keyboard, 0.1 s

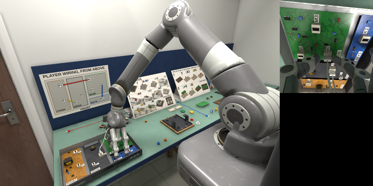R -173 503 586, -22 96 -17, 55 -2 -84, 29, tips 0 -27 176, 30 108 169, 0 25 178, -30 122 160. Base. Camera 1380, -2 37 93, 100 5 0

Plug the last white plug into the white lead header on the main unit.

> d3 r10 w2 z9 thumb 0 -3 0 index 0 2 -2 middle 0 3 0 ring 0 1 0
